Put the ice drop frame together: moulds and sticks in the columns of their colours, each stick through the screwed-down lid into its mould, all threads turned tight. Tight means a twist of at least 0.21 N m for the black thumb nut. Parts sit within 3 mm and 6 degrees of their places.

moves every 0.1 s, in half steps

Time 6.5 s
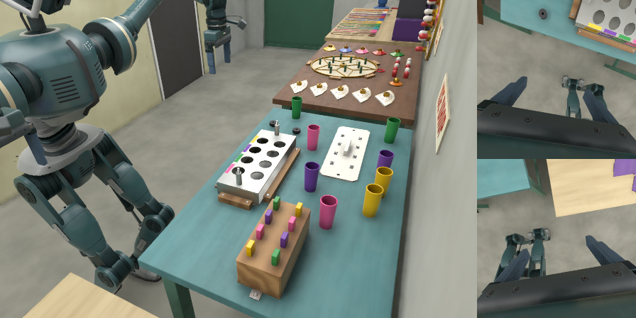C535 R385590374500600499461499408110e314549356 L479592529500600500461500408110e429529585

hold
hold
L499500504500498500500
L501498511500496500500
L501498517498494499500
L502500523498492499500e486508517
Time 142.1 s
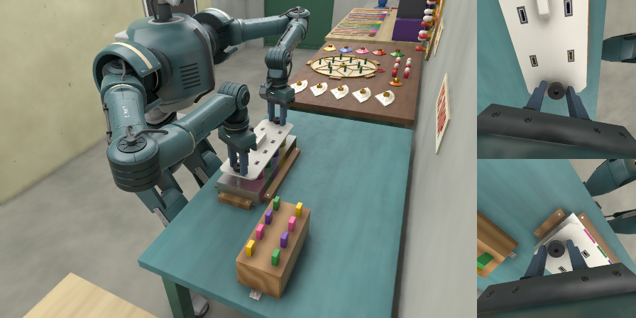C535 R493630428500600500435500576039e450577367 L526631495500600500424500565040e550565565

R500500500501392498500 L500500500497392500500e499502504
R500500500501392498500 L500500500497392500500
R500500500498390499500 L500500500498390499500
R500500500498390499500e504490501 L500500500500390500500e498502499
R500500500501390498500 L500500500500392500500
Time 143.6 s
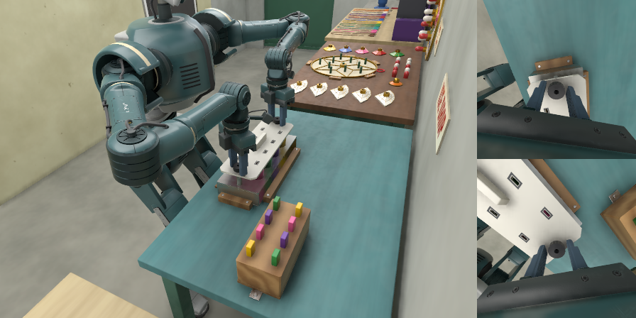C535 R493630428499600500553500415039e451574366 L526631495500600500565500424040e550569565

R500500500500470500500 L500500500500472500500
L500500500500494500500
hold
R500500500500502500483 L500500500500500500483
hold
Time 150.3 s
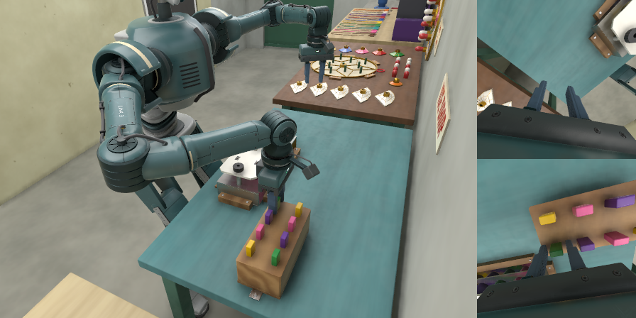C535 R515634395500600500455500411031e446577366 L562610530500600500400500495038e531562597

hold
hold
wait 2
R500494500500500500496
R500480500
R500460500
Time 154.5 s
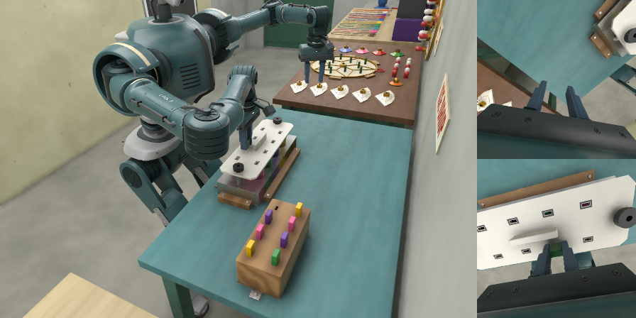C535 R499629457500600500456500410021e480575385 L562610530500600500400500495038e530562597

hold
R500500500
hold
hold
hold
R500500500500500500515
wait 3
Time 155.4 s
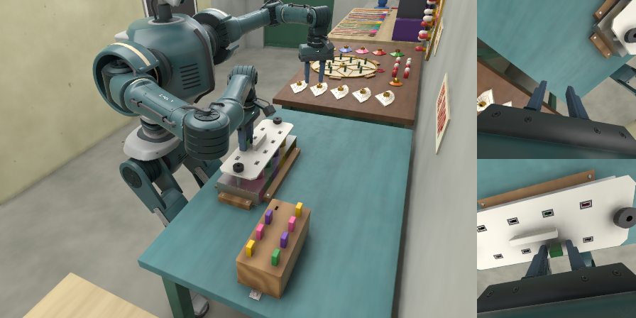C535 R499629457500600500456500410036e480575385 L562610530500600500400500495038e530562597

R500494500
R500480500
R501466498
R502462491
R505466475
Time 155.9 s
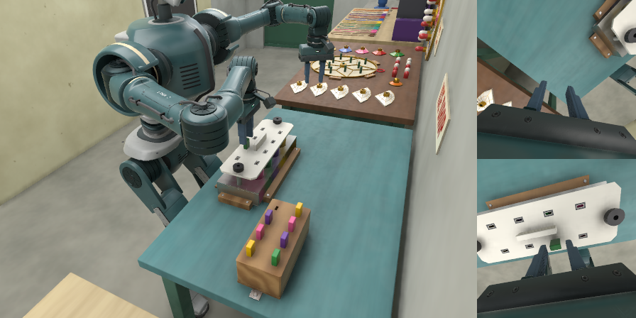C535 R500622456500600500456500410036e480572384 L562610530500600500400500495038e530562597

R507476448
R511484423
R514492407
R515494400
R515496400
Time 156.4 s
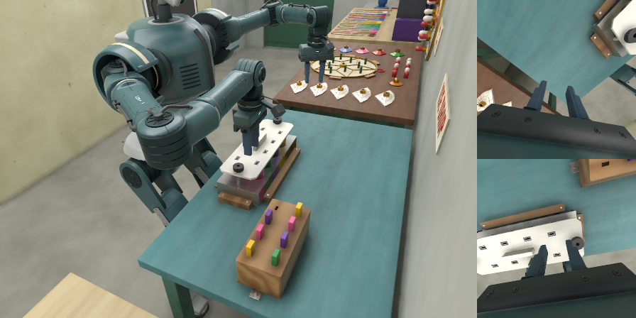C535 R503618433500600501456500410036e463570372 L562610530500600500400500495038e530562597

R515498400
R515500400498500499500
R516502398
R515504400
R515504400
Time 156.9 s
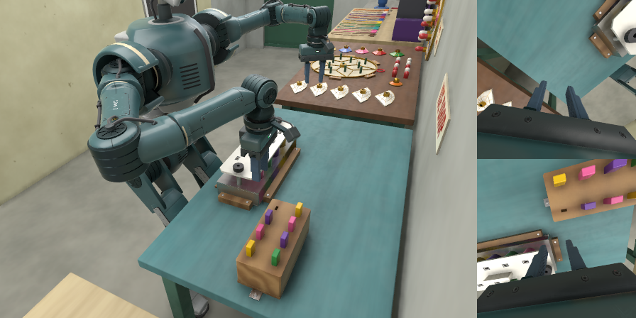C535 R507619405500600501456501410036e445570365 L562610530500600500400500495038e530562597

R516506401e461494490
R515510405
R512512421
R507516443
R505522470
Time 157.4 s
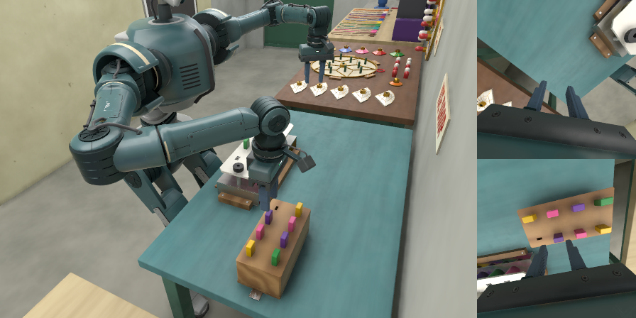C535 R510622384500600501456501410036e438570363 L562610530500600500400500495038e530562597

R502522488
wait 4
R500500500
hold
hold
R499520502
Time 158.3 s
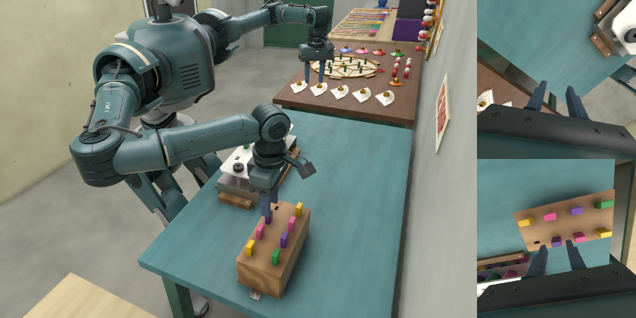C535 R510624383500600500456500410036e438571363 L562610530500600500400500495038e530562597

R496540502
R497546500
R500538500
R499522502
R500508500
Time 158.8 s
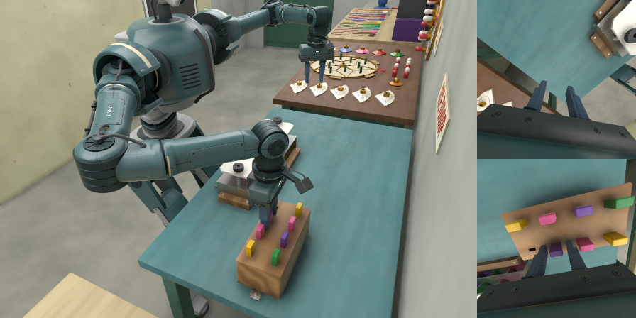C535 R510634383500600500456500410036e438575363 L562610530500600500400500495038e530562597

hold
R500500500
R500498500500502500482
hold
R500500500500500500500
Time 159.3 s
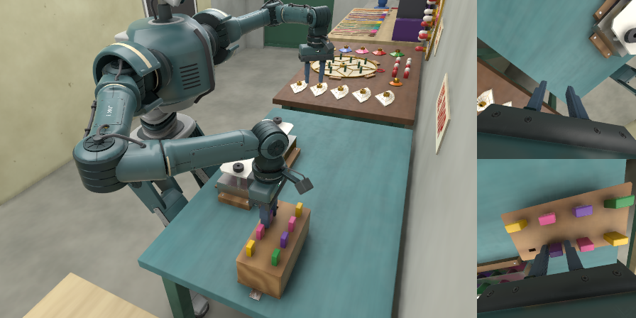C535 R510634383500600500455500411026e438575363 L562610530500600500400500495038e530562597

hold
R500496500
R500476500
R500448500500500500496
R500420500
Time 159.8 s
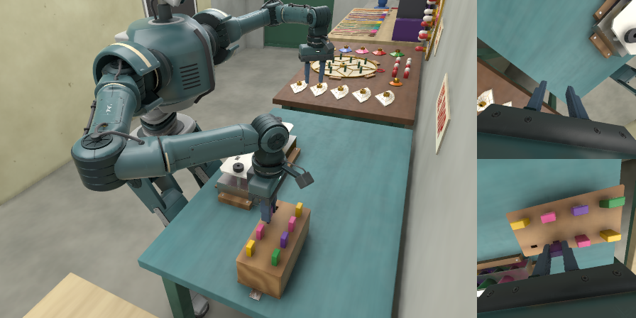C535 R510628383500600500455500411021e438573363 L562610530500600500400500495038e530562597

R502408504
R501424524
R500450550e519476503 Le500500500
R499466578
R497474600
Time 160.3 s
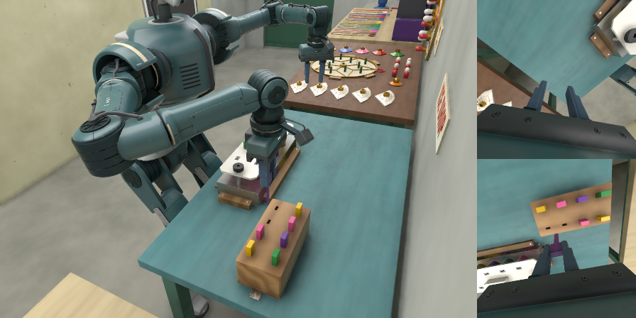C535 R509610394500600500455500411021e442566364 L562610530500600500400500495038e530562597

R497480608
R499482609
R497486608
R497488608
R498490611e575480538
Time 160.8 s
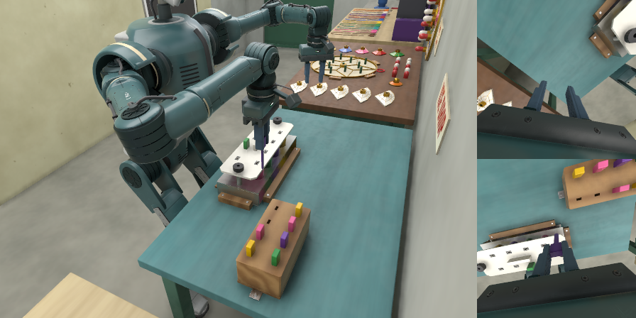C535 R509606424500600500455500410021e459564370 L562610530500600500400500495038e530562597

R499492609
R497496608
R497496608
R497498608
R499502607502500501500
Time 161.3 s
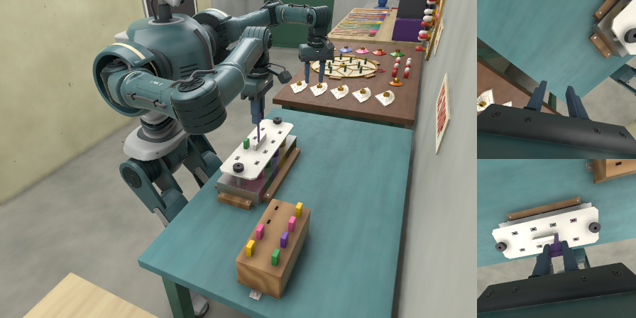C535 R508604451500600500455500410021e481559386 L562610530500600500400500495038e530562597

R499506591
R499510570
R499518541
R499524517
R500516503
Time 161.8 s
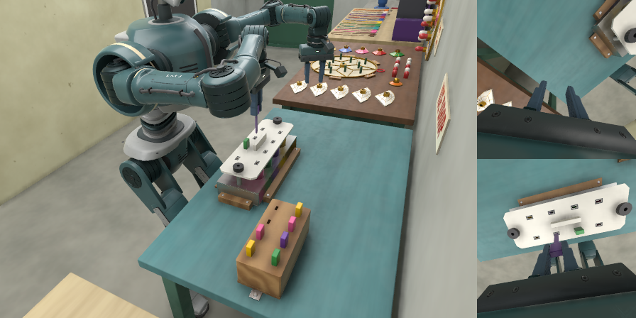C535 R508608470500600500455500411021e491560398 L562610530500600500400500495038e530562597

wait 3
R500500500
hold
hold
R495510503
R490520505
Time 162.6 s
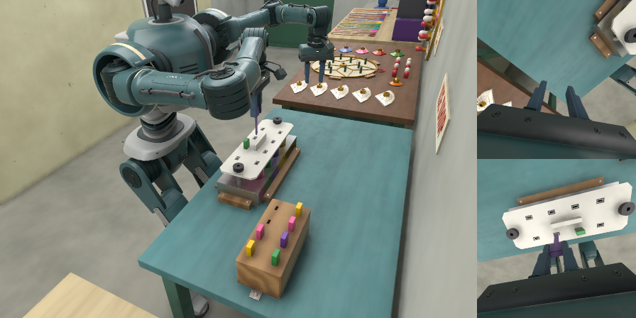C535 R507610471500600500455500411021e491561398 L562610530500600500400500495038e530562597

R493524505
R499524502
R500536500
R500548500
R500556500
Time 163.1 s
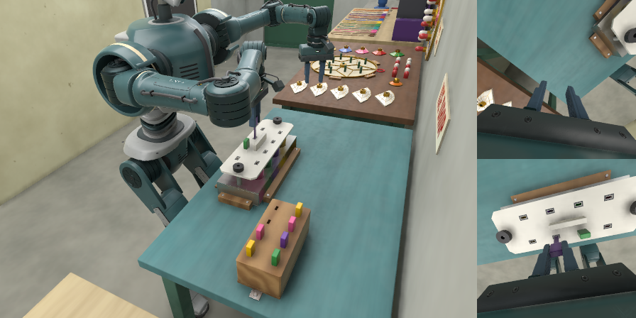C535 R507619471500600500455500411021e491566398 L562610530500600500400500495038e530562597

R500554500
R500542500
R500530500
R500516500
hold
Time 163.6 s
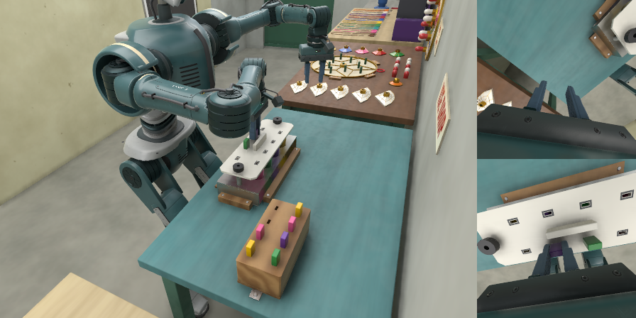C535 R507629471500600500455500411021e491571398 L562610530500600500400500495038e530562597

hold
R500500500
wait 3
R500500500500500500515
hold
hold
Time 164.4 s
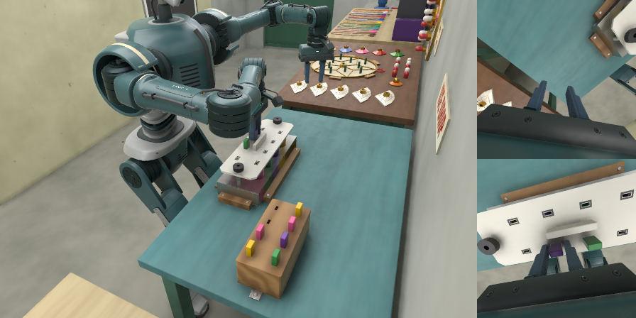C535 R507629471500600500455500411034e491571398 L562610530500600500400500495038e530562597

hold
R500494500
R502478501
R501466498
R501464490
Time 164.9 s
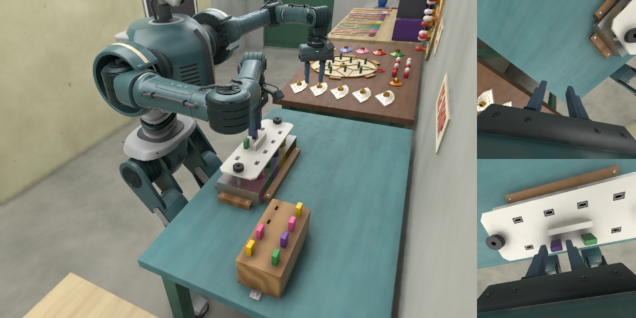C535 R507624471500600500455500410036e491569398 L562610530500600500400500495038e530562597

R499468473
R498478446
R498486419
R498490404
R497494398
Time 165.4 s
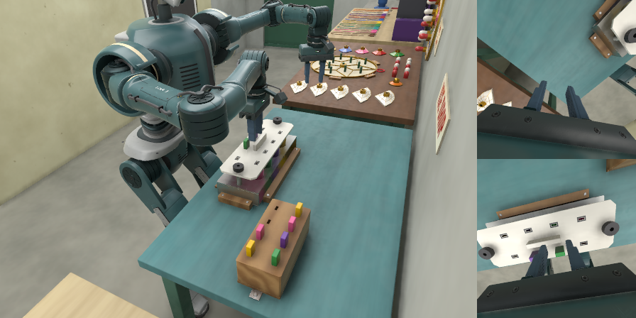C535 R506619451500600500455500411036e480567384 L562610530500600500400500495038e530562597

R497496398
R497498398
R497500398
R499500397
R499500397498500499500
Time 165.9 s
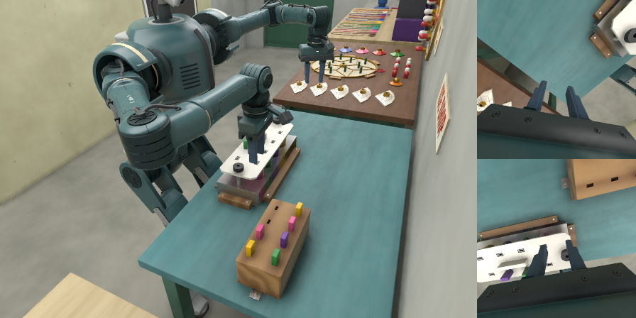C535 R506618426500600501456500410036e457567369 L562610530500600500400500495038e530562597

R497502398
R497502398e432498481
R499502397e435496484
R499504397e444498489
R497506398e451500493
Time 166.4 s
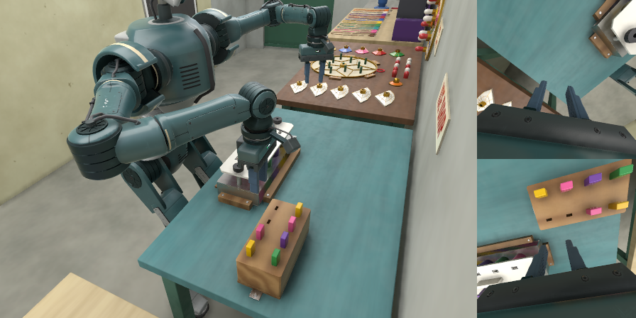C535 R505619394500600501455501410036e438568363 L562610530500600500400500495038e530562597

R499506397
R498508404
R498512419
R499514439
R500518466
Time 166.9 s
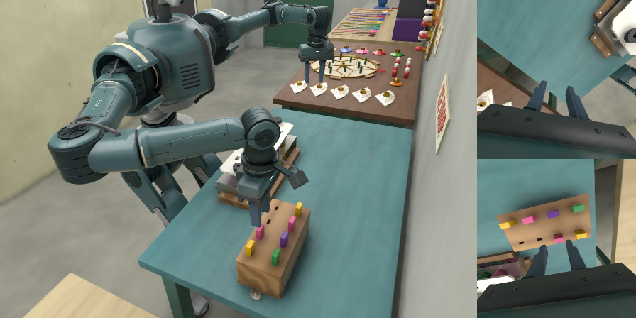C535 R504622373500600501455501410036e431569362 L562610530500600500400500495038e530562597

R499520489
hold
R500502500
R500500500
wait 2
R499522502
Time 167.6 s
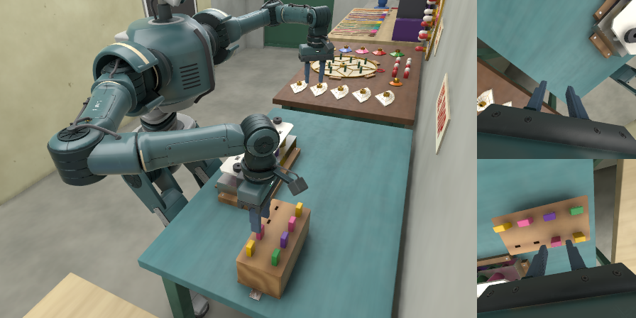C535 R504624372500600500455500410036e430569362 L562610530500600500400500495038e530562597

R497542503
R497546503
R500536503
R502522501
hold
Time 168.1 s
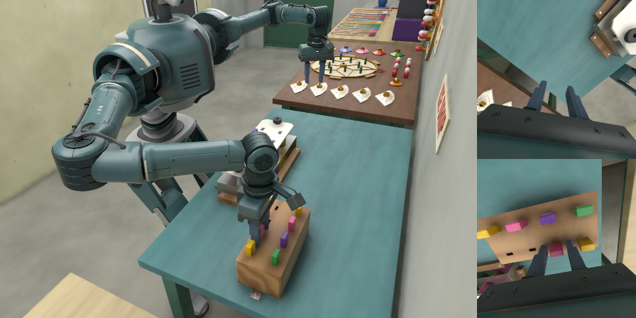C535 R504634372500600500455500410036e431572362 L562610530500600500400500495038e530562597

hold
hold
R498500499500500500482
hold
R500500500
hold
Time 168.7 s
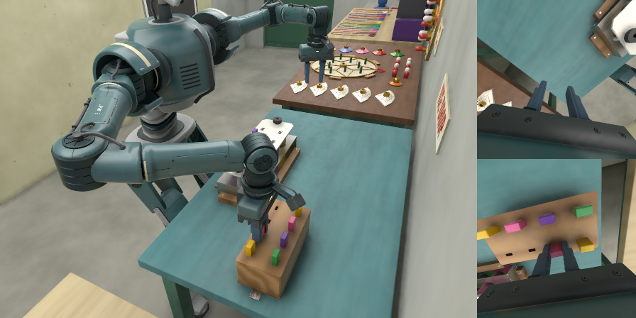C535 R504634372500600500455500410022e430572362 L562610530500600500400500495038e530562597

R500492500
R500480500
R500462500500500500496
R500440500
R501430498
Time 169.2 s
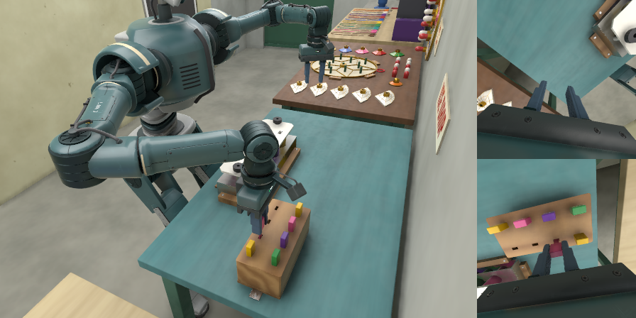C535 R504626372500600500455500410021e430570362 L562610530500600500400500495038e530562597

R501436498
R500450513
R496464536e502482501
R492472562
R488474585
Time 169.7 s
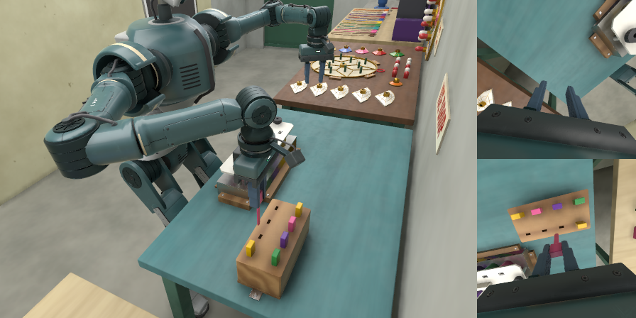C535 R503613380500600500455500410021e431566362 L562610530500600500400500495038e530562597

R485476600
R486480603
R486482603
R484484605
R484486605e553480511
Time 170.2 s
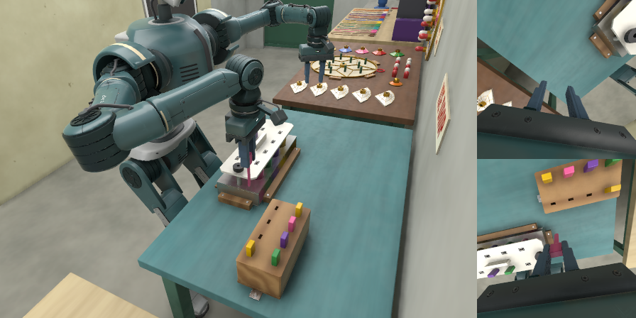C535 R499607408500600500456500410021e440563364 L562610530500600500400500495038e530562597

R486488603
R486490603
R486492603
R488496595
R489502577502502501500
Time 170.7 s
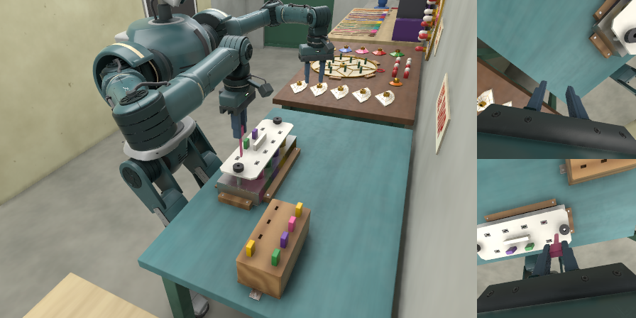C535 R495605436500600499456500410021e460558371 L562610530500600500400500495038e530562597

R491512550
R496520523
R499520507
hold
hold
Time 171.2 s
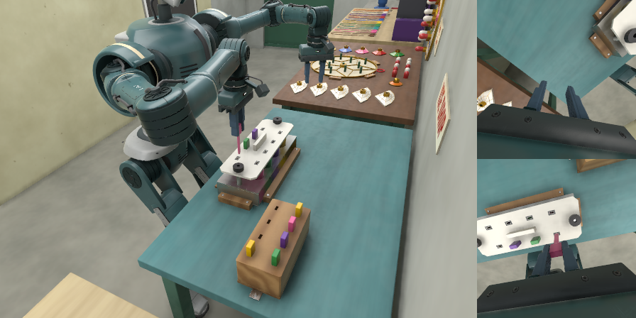C535 R494608443500600500455500411021e466559374 L562610530500600500400500495038e530562597

hold
hold
hold
R495512503
R489524507
R492528506
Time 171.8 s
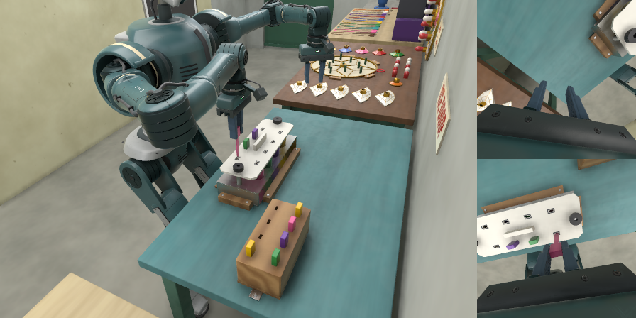C535 R493612444500600500455500411021e466561374 L562610530500600500400500495038e530562597

R499526502e500510497
R500536500e500516497
R500548500e501524498
R500554500e500526497
R500554500
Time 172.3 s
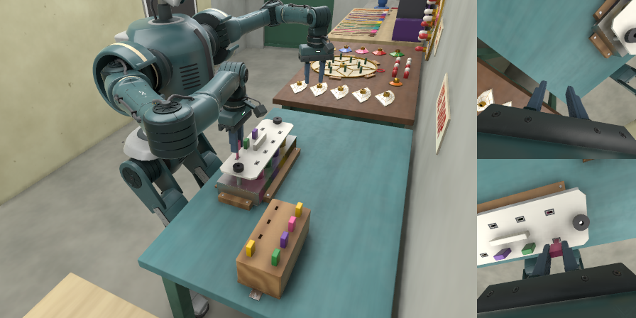C535 R493624443500600500455500411021e466566374 L562611530500600500400500495038e530562597

R499544502
R500528500
R500516500
hold
hold
R500500500501498498515
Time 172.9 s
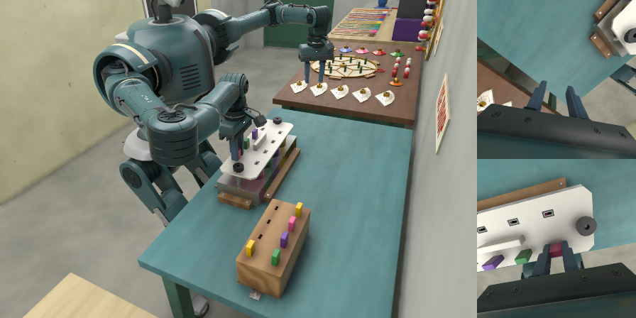C535 R493629443500600500455499411021e467570374 L562610530500600500400500495038e530563597

hold
R500500500500500500500
hold
hold
hold
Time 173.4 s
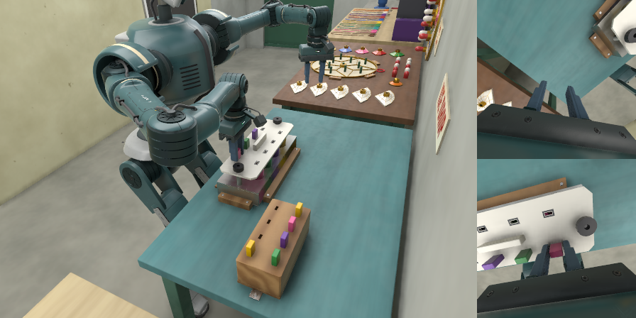C535 R493629443500600500455500411031e466570374 L562610530500600500400500495038e530563597

hold
hold
R500492500
R500474500
R503462497
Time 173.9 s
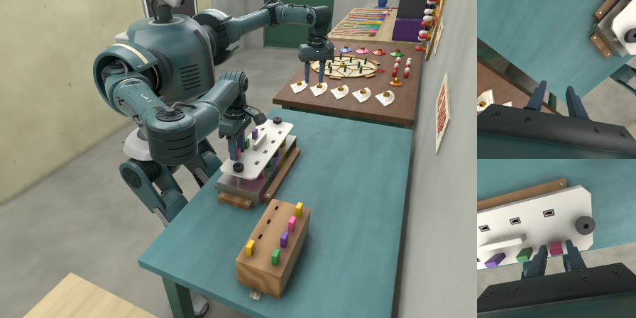C535 R493627444500600500455500411036e466569374 L562610530500600500400500495038e530563597

R506460490
R519468472
R535478446
R547488427
R553492416
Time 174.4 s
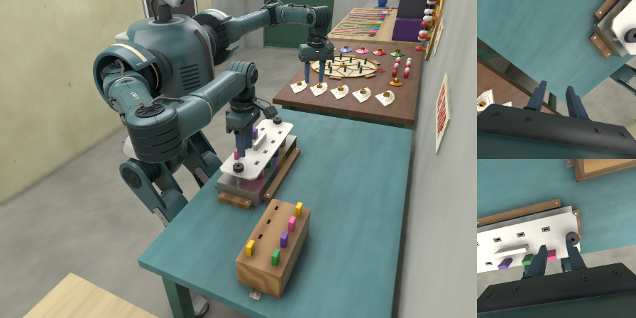C535 R500619433500600500455500411036e459565370 L562610530500600500400500495038e530563597

R555496413
R557500412e477498491
R557502412e484496494 Le500498500
R557504412
R558504413
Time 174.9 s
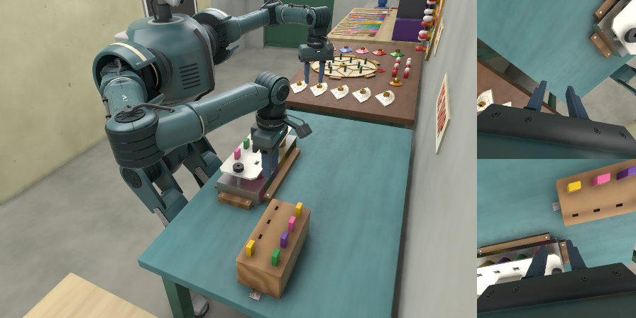C535 R515619409499600501455500411036e453566367 L562611530500600500400500495038e530563597

R558506413
R550512422
R544516433
R530518452
R514522478
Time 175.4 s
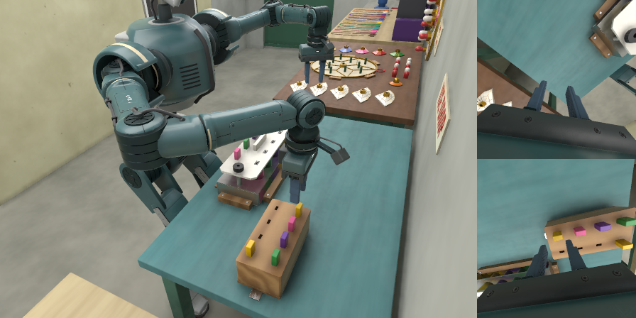C535 R527622389499600501455501411036e456568368 L562610530500600500400500495038e530562597

R505520494
hold
R502502501498500499500
hold
hold
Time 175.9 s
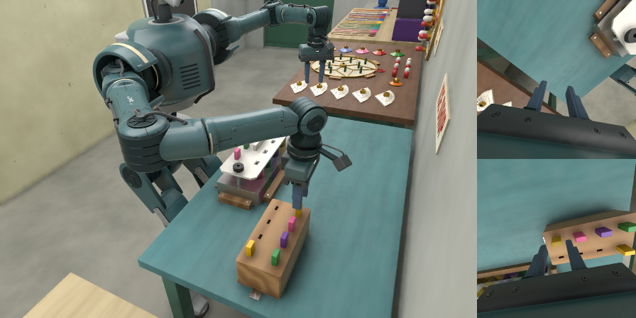C535 R528624388500600500455500411036e456569368 L562610530500600500400500495038e530562597

hold
R499520502
R496540502
R497544500
R500536500
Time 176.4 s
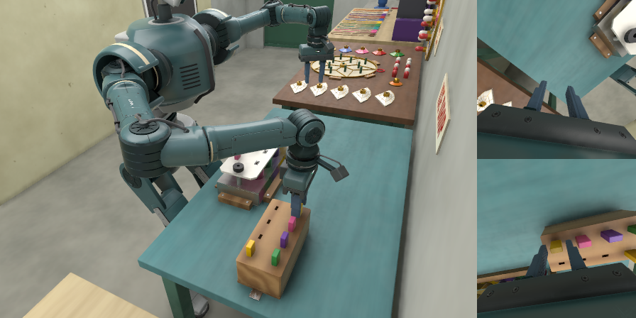C535 R528632388500600500455500411036e456571368 L562610530500600500400500495038e530562597

R500520500
R500508500
R500500500
hold
R500500500500500500482
hold
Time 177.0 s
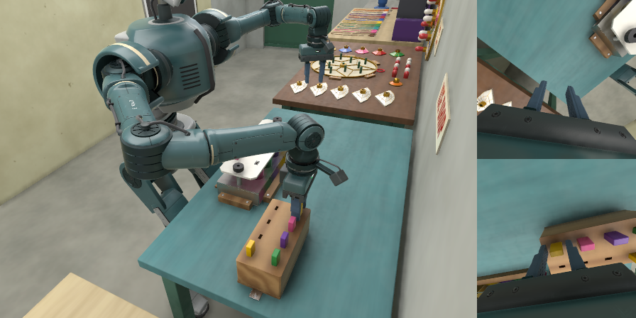C535 R528633388500600500455500411031e456573368 L562610530500600500400500495038e530562597

hold
hold
R500498500
R500486500500500500496
R500470500
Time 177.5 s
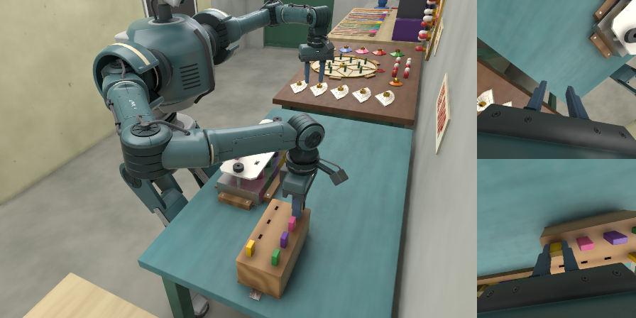C535 R528632388500600500455500411021e456572368 L562610530500600500400500495038e530562597

R500448500
R500434500e500468497
R500434500e502464501
R499444504e502472501
R498458524e507484504
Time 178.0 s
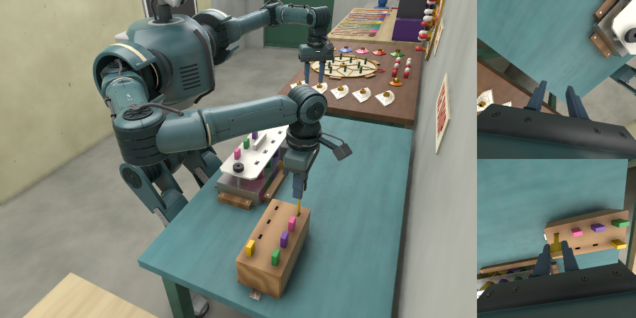C535 R527617389500600500455500411021e456565368 L562610530500600500400500495038e530563597

R495470549
R491480576
R488480597
R486482603
R484484605
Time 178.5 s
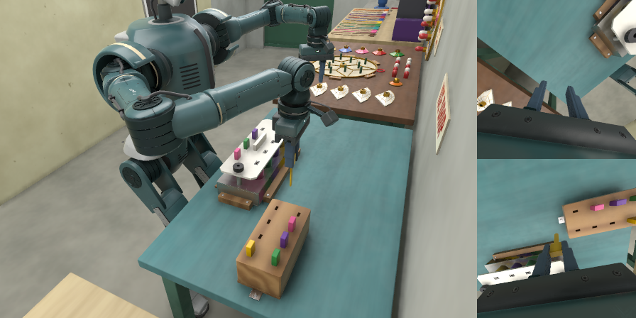C535 R525610410500600500455500411021e462562371 L562610530500600500400500495038e530562597

R486488606502500501500
R486488606
R486488606
R486488606e553482543
R486490606e555480549
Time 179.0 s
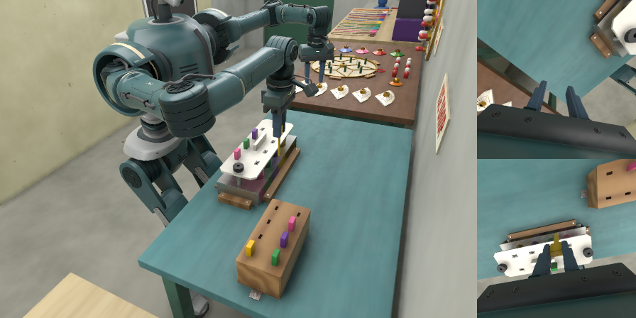C535 R521607439500600500455500411021e475558381 L562610530500600500400500495038e530562597

R486492606e557484556
R486492606e558486565
R486494606e554488567
R486496606502502501500e552488575
R486498603
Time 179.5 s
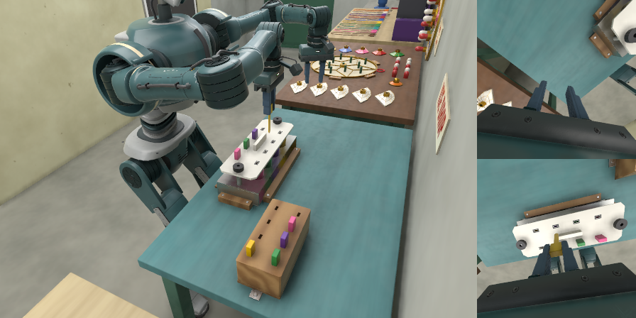C535 R517605469500600500455500411021e491554400 L562610530500600500400500495038e530562597

R489502587
R493506567
R496516539
R498522514
R499516502
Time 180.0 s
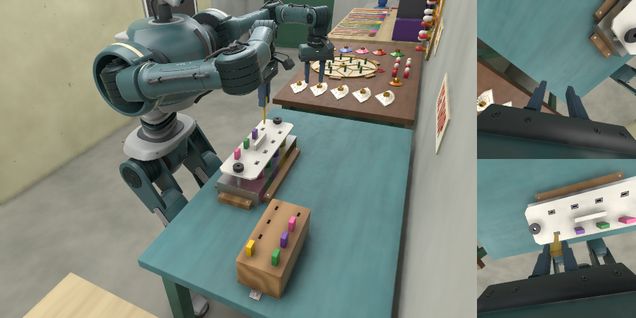C535 R515608484500600500454500411021e497555412 L562610530500600500400500495038e530562597

hold
hold
hold
hold
R496510502
R490520505
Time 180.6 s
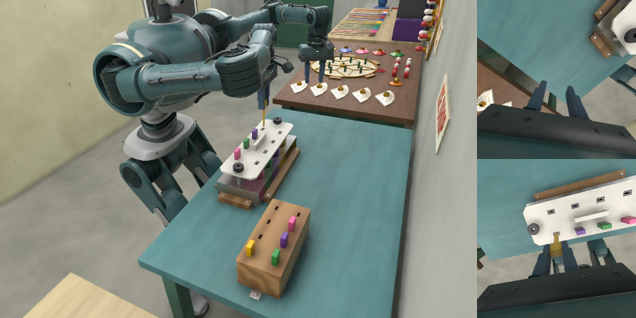C535 R514610485500600500454500411021e497555412 L562610530500600500400500495038e530562597

R493524505
R499524502
R500536500
R500548500
R500556500
